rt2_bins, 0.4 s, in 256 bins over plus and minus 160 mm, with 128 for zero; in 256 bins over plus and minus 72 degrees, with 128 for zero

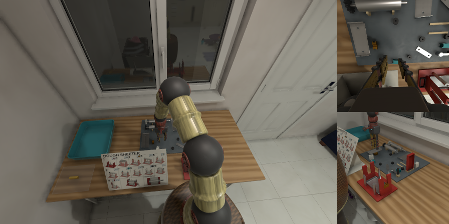R 578 -62 141, -1 -1 -100, -40 -92 1, 34. Base. Camera 50 155 1089, 60 -31 -74, -46 -89 0

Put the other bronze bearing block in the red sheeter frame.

0 177 169 94 128 128 128 190 128 128 128
